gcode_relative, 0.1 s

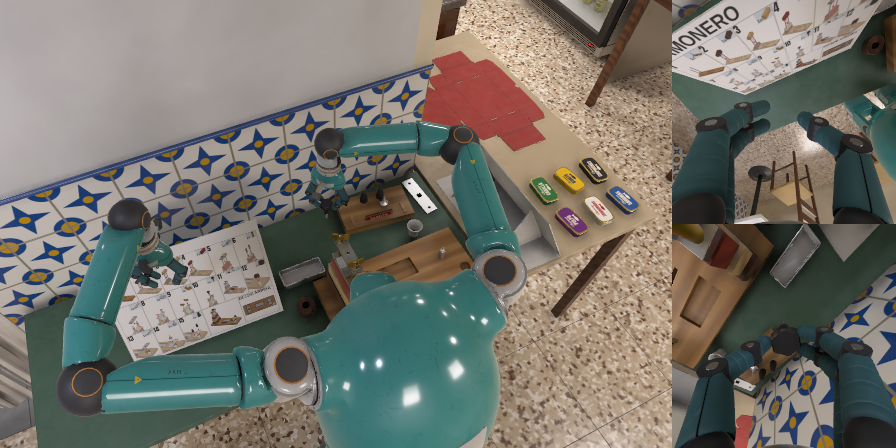R 471 -38 251, 4 3 -100, 72 70 5, 27, tips 0 -22 145, 12 22 146, -12 23 146. L 358 403 343, 0 0 -100, -47 -88 0, 30, tips 0 24 145, 12 -23 147, -12 -23 147. Base. Camera -299 268 1336, 53 -23 -82, -41 -91 -1

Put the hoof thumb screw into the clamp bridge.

T1 G91 G1 X0.0 Y0.0 Z0.0 A0.0 B0.0 C0.0 S12.4
T2 G91 G1 X0.0 Y0.0 Z0.0 A0.0 B0.0 C0.0 S29.5
M100 (base) -5.4 -14.3 0.0
